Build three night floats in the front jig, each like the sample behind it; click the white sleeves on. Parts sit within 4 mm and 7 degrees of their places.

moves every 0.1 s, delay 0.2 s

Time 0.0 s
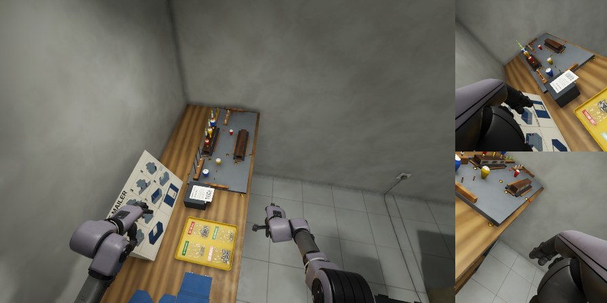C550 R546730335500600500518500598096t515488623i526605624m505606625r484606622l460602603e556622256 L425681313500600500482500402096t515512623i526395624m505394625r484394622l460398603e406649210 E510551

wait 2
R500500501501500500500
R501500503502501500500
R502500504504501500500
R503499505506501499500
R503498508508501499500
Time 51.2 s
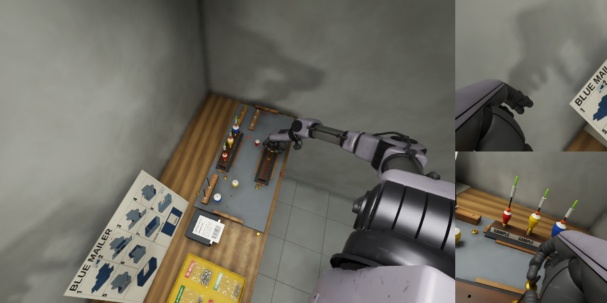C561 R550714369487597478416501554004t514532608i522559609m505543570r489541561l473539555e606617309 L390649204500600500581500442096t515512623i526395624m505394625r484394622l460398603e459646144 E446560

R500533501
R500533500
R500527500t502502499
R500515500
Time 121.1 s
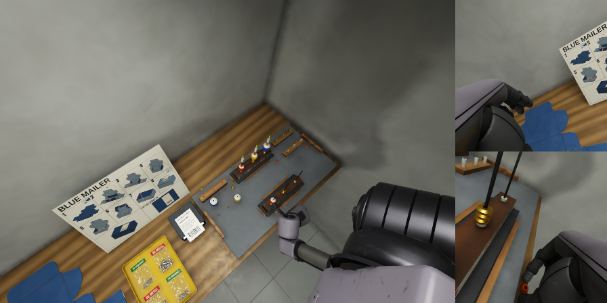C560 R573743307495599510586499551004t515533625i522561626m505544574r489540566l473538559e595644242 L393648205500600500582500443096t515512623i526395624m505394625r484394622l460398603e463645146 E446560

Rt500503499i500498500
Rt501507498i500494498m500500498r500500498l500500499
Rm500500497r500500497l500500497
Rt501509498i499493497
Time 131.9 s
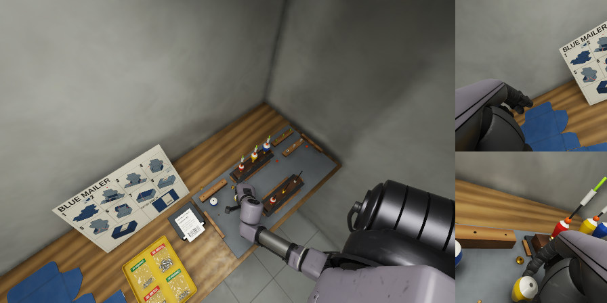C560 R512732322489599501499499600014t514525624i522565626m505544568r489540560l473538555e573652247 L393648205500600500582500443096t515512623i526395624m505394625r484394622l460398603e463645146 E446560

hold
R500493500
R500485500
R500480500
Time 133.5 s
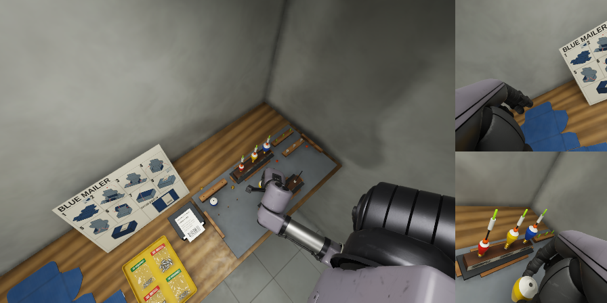C560 R541696327490599505536499593014t515525624i522564626m505544567r488541559l473539554e602642250 L393648205500600500582500443096t515512623i526395624m505394625r484394622l460398603e463645146 E446560

R547487507500517499500
R537491506500514499500
R528494505500510499500
R515498503500506500500
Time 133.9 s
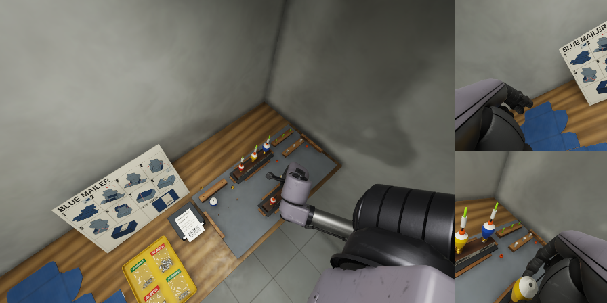C560 R561690330492599507557499582014t515525624i522564626m505544567r488541559l473539554e620628265 L393648205500600500582500443096t515512623i526395624m505394625r484394622l460398603e463645146 E446560

hold
hold
R500500500
R500500499
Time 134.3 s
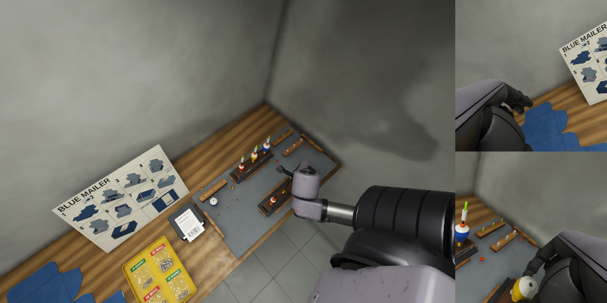C560 R566689331492599508563499577014t515525624i522564626m505544567r488541559l473539554e624624269 L393648205500600500582500443096t515512623i526395624m505394625r484394622l460398603e463645146 E446560

R498503498499500500500
R495507496498500500500
R495509496498500501500
R496508497
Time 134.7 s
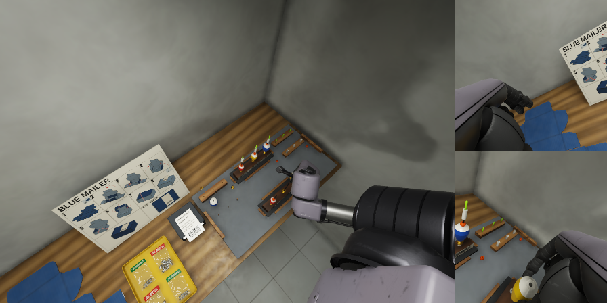C560 R566689331492599507563499577014t515525624i522564626m505544567r488541559l473539554e623624268 L393648205500600500582500443096t515512623i526395624m505394625r484394622l460398603e463645146 E446560

R499506499
R500505500
R500507500
R500510500
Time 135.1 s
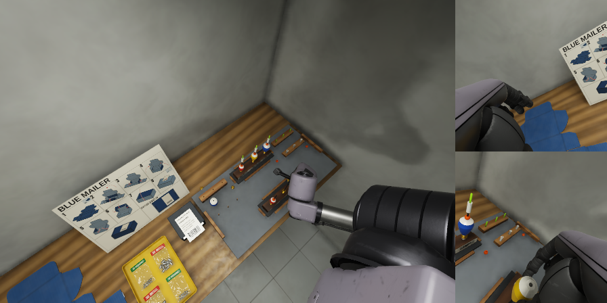C560 R564693330492600505563501577014t515525624i522564626m505544567r488541559l473539554e620628265 L393648205500600500582500443096t515512623i526395624m505394625r484394622l460398603e463645146 E446560

R500518500
R501527500
R501534500
R501536500
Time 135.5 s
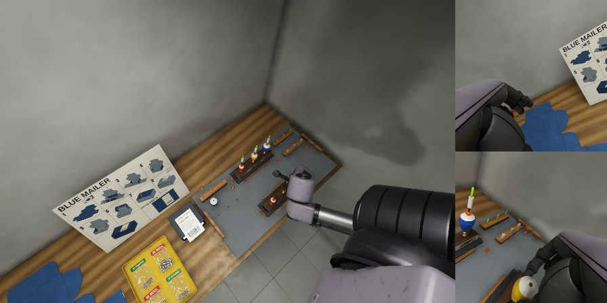C560 R564699330492600505563501577014t515525624i522564626m505544567r488541559l473539554e617632261 L393648205500600500582500443096t515512623i526395624m505394625r484394622l460398603e463645146 E446560

R502532500
R502525499t500507499i500493498l500501499
R501514499
R500505500
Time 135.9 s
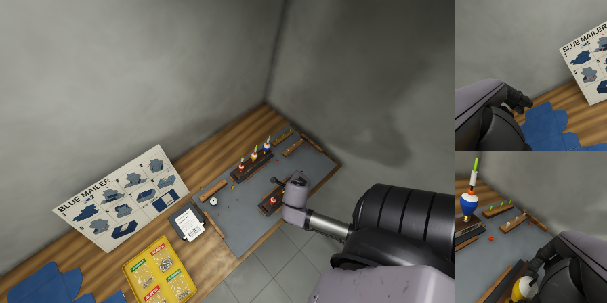C560 R565712330492600505563501577014t515525624i522564626m505544567r488541559l473539554e612636258 L393648205500600500582500443096t515512623i526395624m505394625r484394622l460398603e463645146 E446560

hold
hold
hold
hold
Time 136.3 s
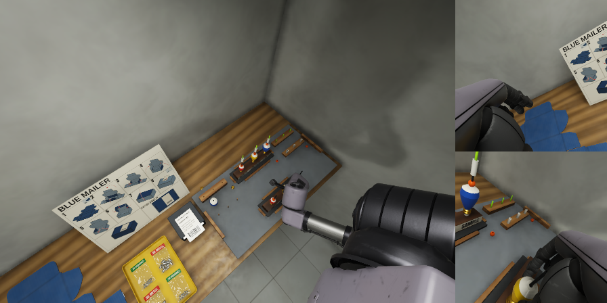C560 R565716330492600505563501577014t514525624i522564626m505544567r488541559l472539553e610637257 L393648205500600500582500443096t515512623i526395624m505394625r484394622l460398603e463645146 E446560

hold
hold
Rt502506499i500495499
Rt501502500i500498500
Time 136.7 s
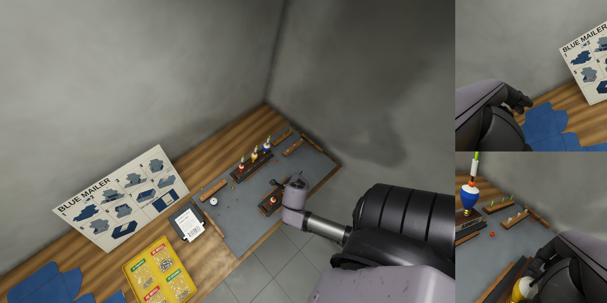C560 R565716330492600505563501577014t514525624i522564626m505544567r488541559l472539553e610637257 L393648205500600500582500443096t515512623i526395624m505394625r484394622l460398603e463645146 E446560

Rt500499500i500501500
hold
hold
Rt500499500i500501500
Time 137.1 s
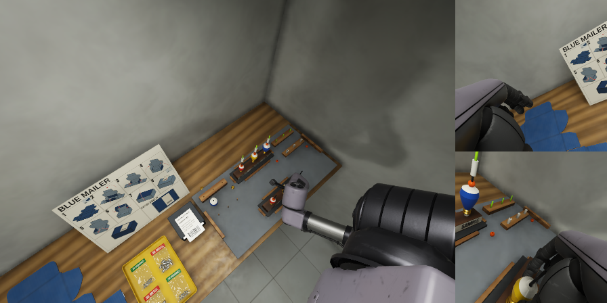C560 R565716330492600505563501577016t514524625i522565626m505544567r488541559l472539553e610637257 L393648205500600500582500443096t515512623i526395624m505394625r484394622l460398603e463645146 E446560

Rt500497500i500503500
Rt500494500i501508500m500500502r500500502l500499502
Rt501496500i501507500m500500504r500499504l500499504
Rt501499500i500504500m500500506r500499505l500499504
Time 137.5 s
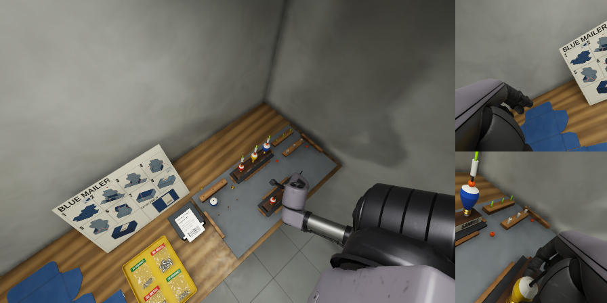C560 R565716330492600505563501577018t514522625i522567626m505544567r488541559l472539553e610637257 L393648205500600500582500443096t515512623i526395624m505394625r484394622l460398603e463645146 E446560

Rm500500505r500499505l500499504
hold
R500499500t501503500i500497500m500500502r500500502l500499502
R499488500t500506500i499494500
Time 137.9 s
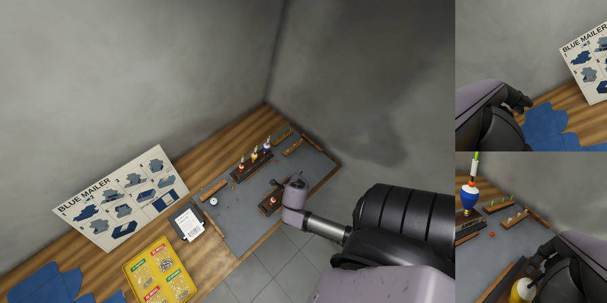C560 R565716330492600505563501577024t515519625i523573626m505544572r489540564l473538558e610637257 L393648205500600500582500443096t515512623i526395624m505394625r484394622l460398603e463645146 E446560

R498474501500501500500i499494500
R493462503500503500500t500505500i500495500
R487455506500504500500i499496499
R480455510500506500500t500506499i499493498m500500498r500500498l500501498
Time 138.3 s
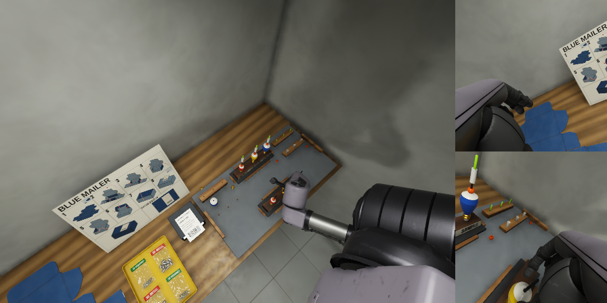C560 R565710330492599506564501577017t515524625i522568626m505544574r489540566l473537559e612635258 L393648205500600500582500443096t515512623i526395624m505394625r484394622l460398603e463645146 E446560

R475458515500507499500t500502500i500499500m500500501r500500501l500501500
R469463522500508499500m500500501r500500501
R467468529500510499500m500500501r500500501l500500501
R472478537500511499500
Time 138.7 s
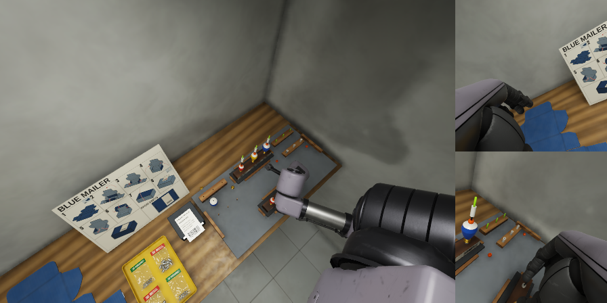C560 R557692334492599507570501572009t515529624i522562625m505544573r489540565l473538558e610637265 L393648205500600500582500443096t515512623i526395624m505394625r484394622l460398603e463645146 E446560

R480488542500511499500i500501500
R496501544501511499500
R510513544501510500500
R523525537501510500500
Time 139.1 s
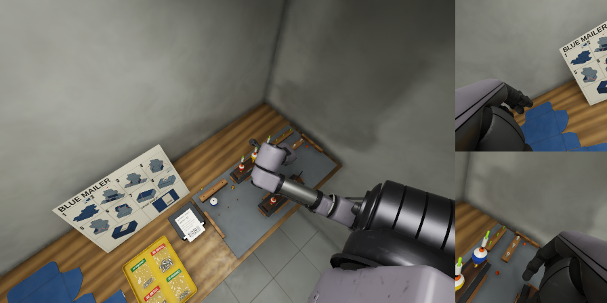C560 R546682348494600508580500560011t515528625i522565626m505544574r489540566l473538559e594644281 L393648205500600500582500443096t515512623i526395624m505394625r484394622l460398603e464645146 E446560

R527532530501509500500
R526539521501508500500
R525544516501507500500
R520547511501506500500
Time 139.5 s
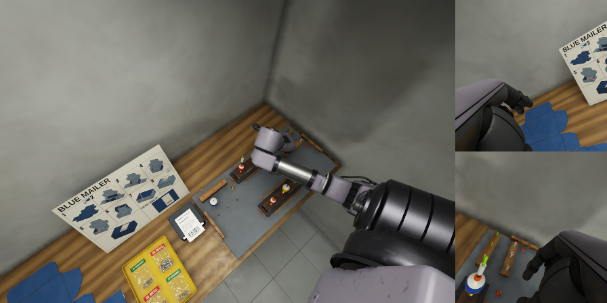C560 R553691365496599509588499548011t515528625i522565626m505544574r489540566l473538559e594640294 L393648205500600500582500443096t515512623i526395624m505394625r484394622l460398603e463645146 E446560

R517550507501505499500
R511551504501503499500
R508552502501503500500
R504543500
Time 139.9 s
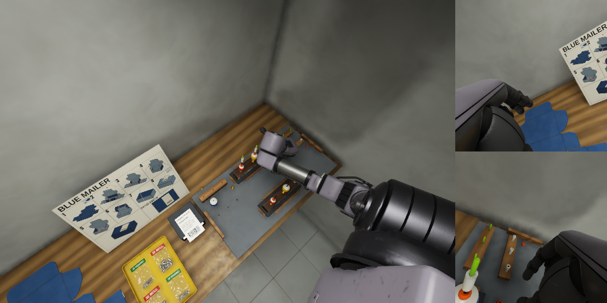C560 R562711371497599510592498539011t515528625i522565626m505544574r489540566l473538559e589643293 L393648205500600500582500443096t515512623i526395624m505394625r484394622l460398603e463645146 E446560

R502533499501502500500
R500520499
R499508499500500500500
hold
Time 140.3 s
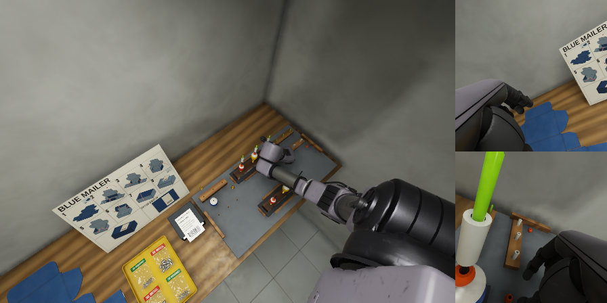C560 R564729372498599511594498535012t515528625i522565626m505544574r489540566l473538559e577647292 L393648205500600500582500443096t515512623i526395624m505394625r484394622l460398603e463645146 E446560

hold
R499503502
R498507505
R497510505
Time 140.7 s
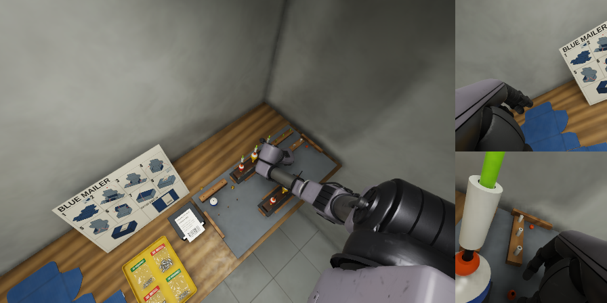C560 R564731372498599511594498535012t515528625i522565626m505544574r489540566l473538559e576647292 L393648205500600500582500443096t515512623i526395624m505394625r484394622l460398603e463645146 E446560

R498513502
R500514500
R500512500
R500507500
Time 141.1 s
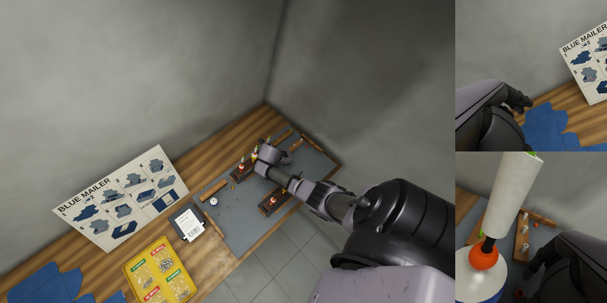C560 R563735373498599511594498535012t515528625i522565626m505544574r489540566l473538559e571648294 L393648205500600500582500443096t515512623i526395624m505394625r484394622l460398603e463645146 E446560

hold
hold
Rt500502500i500498500
Rt500506500i499494500
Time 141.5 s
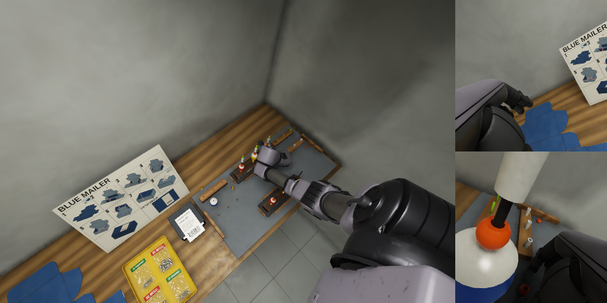C560 R563738373498599511594498535011t515528625i522565626m505544574r489540566l473538559e567648295 L393648205500600500582500443096t515512623i526395624m505394625r484394622l460398603e463645146 E446560

hold
Rt500506500i499494500
Rt500506500i499494500
Rt500506500i499494500
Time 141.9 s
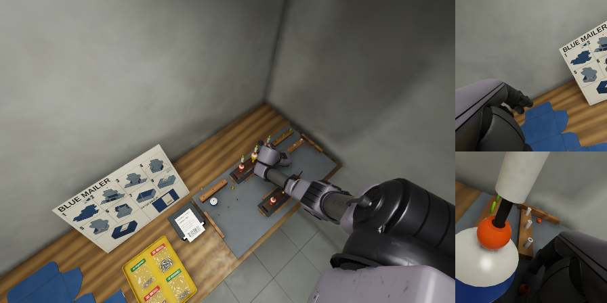C560 R563738373498599511594498535006t515531625i522561626m505544574r489540566l473538559e568648295 L393648205500600500582500443096t515512623i526395624m505394625r484394622l460398603e463645146 E446560

hold
Rt501506498i499495498m500500499r500500499
Rt502508497i500494497m500500497r500500497l500500498
Rt501510497i499492497
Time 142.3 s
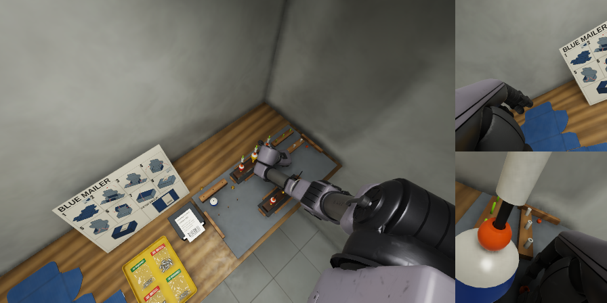C560 R563738373497599511594499535002t514533626i521557627m505544574r489540566l473538559e568648295 L393648205500600500582500443096t515512623i526395624m505394625r484394622l460398603e463645146 E446560

Rt501511497i499491497m500500497r500500497l500500497
Rm500500497r500500497
hold
Rt503509498m500500497r500501498l500500498
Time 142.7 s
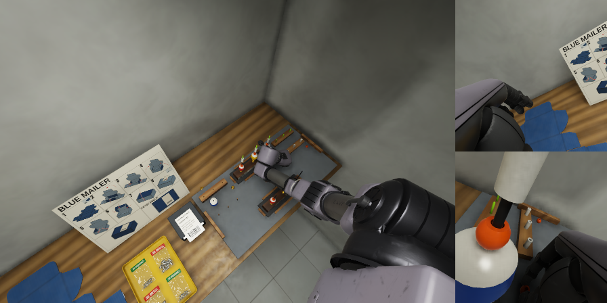C560 R563738373498599511594498535000t514535625i521556626m505544571r489540563l473538557e568648295 L393648205500600500582500443096t515512623i526395624m505394625r484394622l460398603e463645146 E446560

R501498499
R500491499
R500480500t503507499i499492498m500500499r500501499l500501499
R500469501
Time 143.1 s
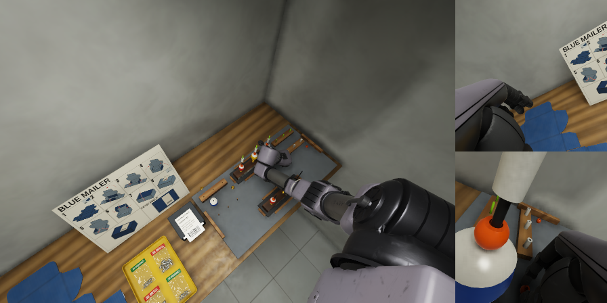C560 R563738373498599511594498535000t513536625i521556626m505544568r489541560l473538555e568648295 L393648205500600500582500443096t515512623i526395624m505394625r484394622l460398603e463645146 E446560

R501461498500499500500t503507498
R500455493500498500500t503508498m500500501r500500501
R500454486500498500500
R500455478499497500500i499491497l500500501
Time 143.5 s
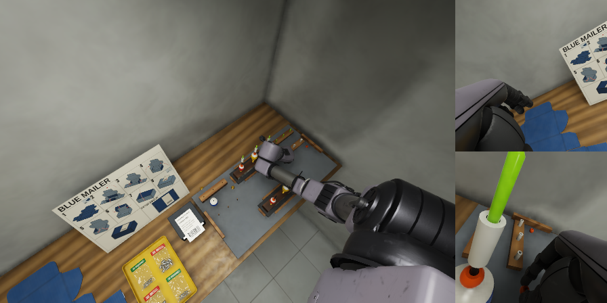C560 R564726373498599511593498536000t514535625i521556627m505544567r488542559l473539554e579646293 L393648205500600500582500443096t515512623i526395624m505394625r484394622l460398603e463645146 E446560

R501461471499497500500t502509497
R501469464499496500500i499490496m500500499r500500499l500500499
R501475458499495500500t503509497l500500499
R501480453499495500500
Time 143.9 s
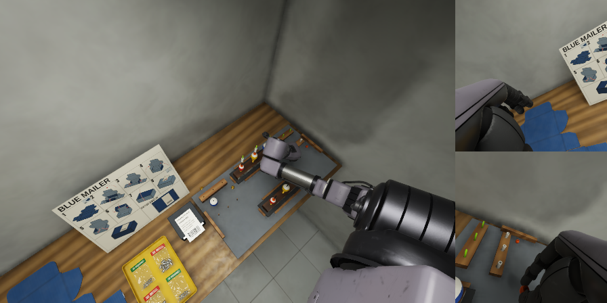C560 R564707364498599511592498539000t514535625i521556627m505544568r488542560l473539555e596641290 L393648205500600500582500443096t515512623i526395624m505394625r484394622l460398603e463645146 E446560

R501485452500496500500
R501489451500495501500
R501493455499495501500
R501495462499497500500
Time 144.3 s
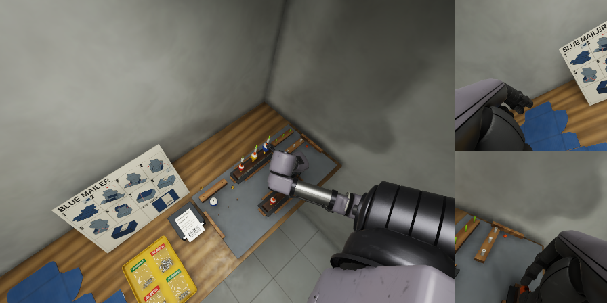C560 R565697342497599511589498546000t514535625i521556626m505544567r488542559l473539554e609637273 L393648205500600500582500443096t515512623i526395624m505394625r484394622l460398603e463645146 E446560

R500498475500498500500
R500500489t503509498i499492497m500500499
Rt503508498
R500500500m500500501l500500501
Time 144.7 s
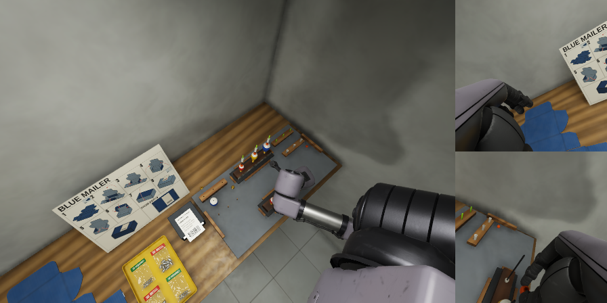C560 R565695329496599511586498550000t514535625i521556626m505544567r488542559l473539554e610637262 L393648205500600500582500443096t515512623i526395624m505394625r484394622l460398603e463645146 E446560

Ri499492498r500500501
R499501500
R497504502
R495508503
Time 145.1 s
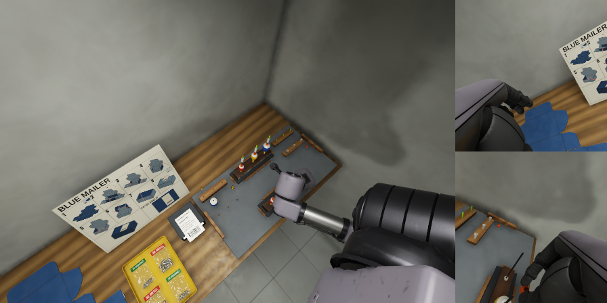C560 R565695328496599511586498551000t514535625i521556626m505544567r488542560l473539554e610637260 L393648205500600500582500443096t515512623i526395624m505394625r484394622l460398603e463645146 E446560

R496509503
R498508502
R499506501
R500505500
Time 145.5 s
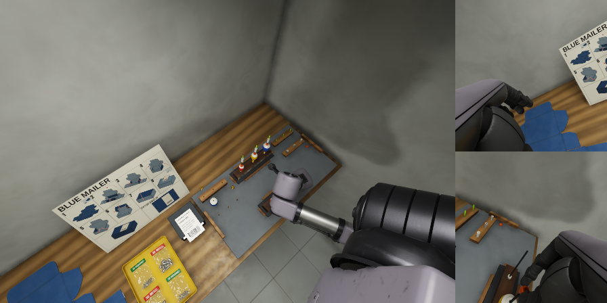C560 R564698329496599510586498551000t514535625i521556627m505544568r488542560l473539555e607639260 L393648205500600500582500443096t515512623i526395624m505394625r484394622l460398603e463645146 E446560

R500507500
R501510500
R501514500
R502517500
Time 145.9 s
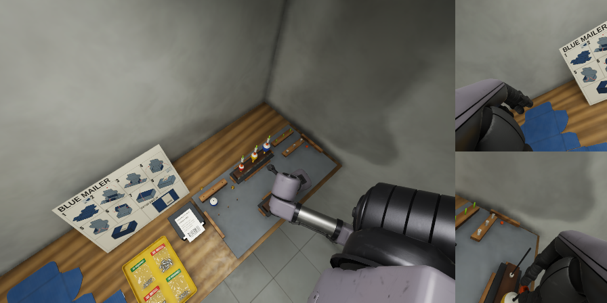C560 R564701329496599510586498551000t514535625i521556627m505544568r488542560l473539555e606640260 L393648205500600500582500443096t515512623i526395624m505394625r484394622l460398603e463645146 E446560

R502517500
R502513500
R501507500
hold
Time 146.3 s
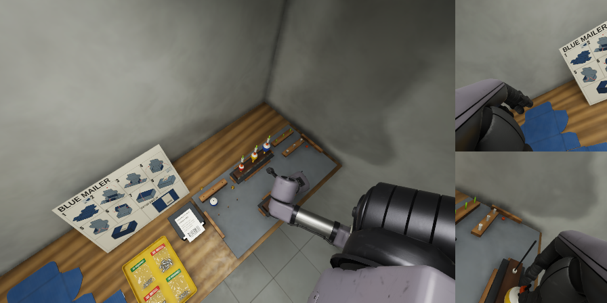C560 R564707329496599510586498551000t514535625i521556627m505544568r488542560l473539555e604641258 L393648205500600500582500443096t515512623i526395624m505394625r484394622l460398603e463645146 E446560

hold
Rt502507498i499493497
Rt501503499i500497499
Rt500499500i500501500
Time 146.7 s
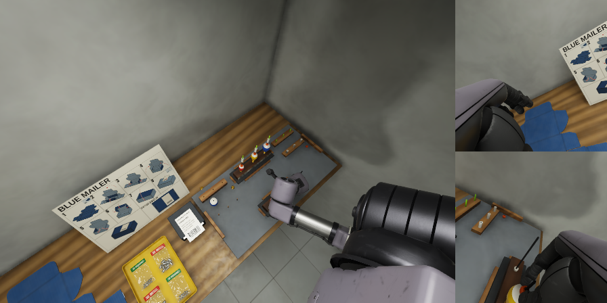C560 R564709329496599511586498551000t514535625i521556627m505544568r488542560l473539555e603642258 L393648205500600500582500443096t515512623i526395624m505394625r484394622l460398603e463645146 E446560

hold
Rt500499500i500501500
Rt500499500i500501500
Rt500498500i500502500
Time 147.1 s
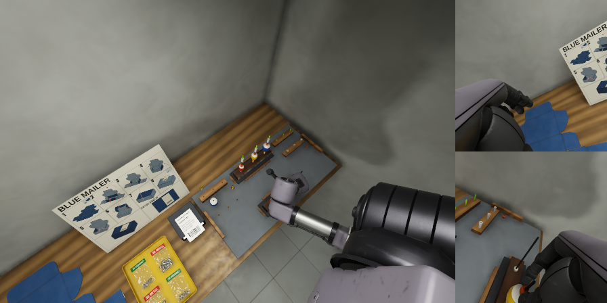C560 R564709329496599511586498551002t514533625i521557627m505544568r488542560l473539555e603642258 L393648205500600500582500443096t515512623i526395624m505394625r484394622l460398603e463645146 E446560

Rt501495500i501506500m500500501r500500501l500500501
Rt501494499i501507499m500500504r500499503l500499503
Rt501497499i501505499m500500505r500499504l500499504
Rt500500499i500502499r500499504
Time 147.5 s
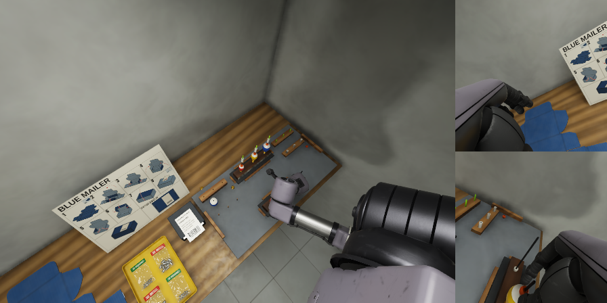C560 R564709329496599511586498551006t514531625i522560627m505544568r488542560l473539555e603642258 L393648205500600500582500443096t515512623i526395624m505394625r484394622l460398603e463645146 E446560

Rm500500503
Ri500499500l500500501
R494496504500499500500r500500501
R487492510499498499500
